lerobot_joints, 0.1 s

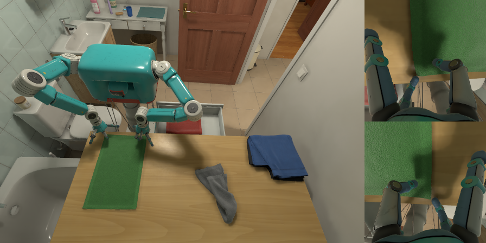R joints 116 29 -127 126 70 -33 -99, 326 -94 866, 12 11 -99, -72 -68 -16, 44, tips 0 -29 123, 96 0 109, 0 29 123, -96 0 109. L joints 71 53 -84 133 -115 74 55, 322 148 868, 11 -11 -99, 72 -67 15, 44, tips 0 29 123, 97 0 108, 0 -29 123, -96 0 109. Torso joints 450. Base. Camera 884 380 1881, -57 2 -82, -3 100 4
{"right_j1.pos": 115.9, "right_j2.pos": 29.2, "right_j3.pos": -126.9, "right_j4.pos": 126.3, "right_j5.pos": 69.6, "right_j6.pos": -32.7, "right_j7.pos": -98.8, "right_grip.pos": 35, "right_thumb_x.pos": 0.0, "right_thumb_y.pos": -28.7, "right_thumb_z.pos": 122.9, "right_index_x.pos": 96.0, "right_index_y.pos": 0.0, "right_index_z.pos": 108.8, "right_middle_x.pos": 0.0, "right_middle_y.pos": 28.9, "right_middle_z.pos": 123.3, "right_ring_x.pos": -96.2, "right_ring_y.pos": 0.0, "right_ring_z.pos": 108.6, "left_j1.pos": 71.1, "left_j2.pos": 52.7, "left_j3.pos": -84.1, "left_j4.pos": 133.1, "left_j5.pos": -115.1, "left_j6.pos": 74.2, "left_j7.pos": 55.0, "left_grip.pos": 35, "left_thumb_x.pos": 0.0, "left_thumb_y.pos": 28.6, "left_thumb_z.pos": 122.8, "left_index_x.pos": 96.7, "left_index_y.pos": 0.0, "left_index_z.pos": 108.1, "left_middle_x.pos": 0.0, "left_middle_y.pos": -28.6, "left_middle_z.pos": 123.1, "left_ring_x.pos": -96.1, "left_ring_y.pos": 0.0, "left_ring_z.pos": 108.7, "t1.pos": 449.8, "forward.pos": 0.0, "left.pos": 0.0, "turn_left.pos": 0.0}

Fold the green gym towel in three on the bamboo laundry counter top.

{"right_j1.pos": 119.7, "right_j2.pos": 29.1, "right_j3.pos": -127.6, "right_j4.pos": 126.3, "right_j5.pos": 79.2, "right_j6.pos": -30.6, "right_j7.pos": -106.7, "right_grip.pos": 35, "right_thumb_x.pos": 0.0, "right_thumb_y.pos": -28.6, "right_thumb_z.pos": 122.9, "right_index_x.pos": 96.4, "right_index_y.pos": 0.0, "right_index_z.pos": 108.6, "right_middle_x.pos": 0.0, "right_middle_y.pos": 28.8, "right_middle_z.pos": 123.3, "right_ring_x.pos": -95.8, "right_ring_y.pos": 0.0, "right_ring_z.pos": 108.6, "left_j1.pos": 73.5, "left_j2.pos": 52.4, "left_j3.pos": -83.1, "left_j4.pos": 133.0, "left_j5.pos": -110.5, "left_j6.pos": 76.6, "left_j7.pos": 54.0, "left_grip.pos": 35, "left_thumb_x.pos": 0.0, "left_thumb_y.pos": 28.5, "left_thumb_z.pos": 122.9, "left_index_x.pos": 96.8, "left_index_y.pos": 0.0, "left_index_z.pos": 108.4, "left_middle_x.pos": 0.0, "left_middle_y.pos": -29.1, "left_middle_z.pos": 122.6, "left_ring_x.pos": -95.7, "left_ring_y.pos": 0.0, "left_ring_z.pos": 109.1, "t1.pos": 449.8, "forward.pos": 0.0, "left.pos": 0.0, "turn_left.pos": 0.0}
